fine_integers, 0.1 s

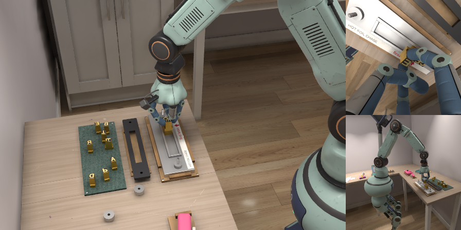R 401 -158 92, 0 0 -100, 39 -92 0, 25, tips 0 29 102, 15 7 146, -15 7 146. Base. Camera 320 775 922, 6 -76 -65, -100 -7 0
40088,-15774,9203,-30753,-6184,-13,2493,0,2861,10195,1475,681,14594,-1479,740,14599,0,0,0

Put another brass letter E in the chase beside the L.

39894,-15992,7704,-30696,-6543,109,999,0,2867,10190,952,587,14400,-958,603,14406,-3,4,0
